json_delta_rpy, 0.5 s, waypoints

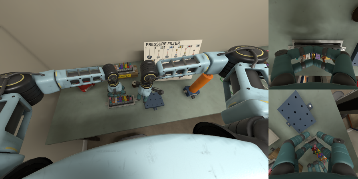R 353 -117 137, -1 0 -100, -82 58 0, 17, tips 19 -17 131, 19 16 131, -19 17 131, -19 -17 131. L 438 45 71, 0 0 -100, -2 -100 0, 0, tips 19 6 109, 19 -7 109, -19 -7 108, -19 7 108. Base. Head -11 58. Camera 122 -14 623, 51 -10 -85, -19 -98 0

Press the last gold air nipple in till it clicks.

{"right": {"position": {"x": -0.3, "y": 0.0, "z": -0.2}, "rotation": {"roll": -0.1, "pitch": 0.0, "yaw": 0.0}, "thumb": {"thumb_x": 0.0, "thumb_y": 0.1, "thumb_z": 0.0}, "index": {"index_x": 0.0, "index_y": -0.1, "index_z": 0.0}, "middle": {"middle_x": 0.0, "middle_y": -0.4, "middle_z": 0.2}, "ring": {"ring_x": 0.0, "ring_y": 0.4, "ring_z": 0.2}}, "left": {"position": {"x": 0.0, "y": 0.6, "z": -8.6}, "rotation": {"roll": 0.0, "pitch": -0.1, "yaw": 0.0}, "grip": 0.01, "thumb": {"thumb_x": 0.0, "thumb_y": -1.4, "thumb_z": -0.7}, "index": {"index_x": 0.0, "index_y": 1.4, "index_z": -1.0}, "middle": {"middle_x": 0.0, "middle_y": 1.6, "middle_z": -1.0}, "ring": {"ring_x": 0.0, "ring_y": -1.5, "ring_z": -0.7}}, "base": {"forward": -0.2, "left": -0.2, "turn_left": 0.0}}
